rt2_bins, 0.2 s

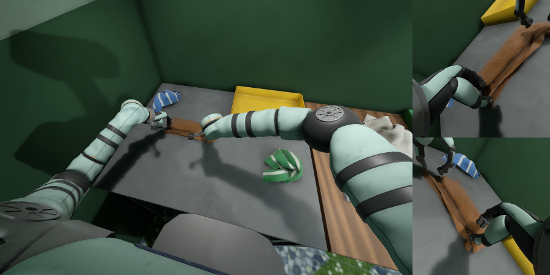R 517 141 840, 4 9 -99, 94 33 7, 25, tips 13 21 104, 18 58 105, 4 58 105. L 518 333 829, -2 -9 -100, -98 21 1, 25, tips 13 -21 105, 18 -58 105, 4 -58 105. Base. Head 14 49. Camera 121 22 1382, 56 16 -81, 25 -97 -2

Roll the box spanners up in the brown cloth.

0 127 146 121 127 137 113 179 128 128 128 128 128 128 128 128 128 128 128 127 128 128 128 176 128 128 128 128 128 128 128 128 128 128 128 128 128 128
